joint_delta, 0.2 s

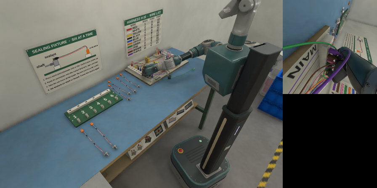R joints 72 9 -101 92 7 -33 -1, 555 249 848, 87 20 -46, -26 96 -7, 0, tips 16 36 107, 19 55 108, 7 45 62, -10 43 56, -22 41 51. Torso joints 642. Base. Camera -473 777 1608, 68 -33 -65, -45 -89 -1

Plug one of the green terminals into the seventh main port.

R499499499499501499500500t504522486i504479485m500500501r500499500l501499501 B500500500
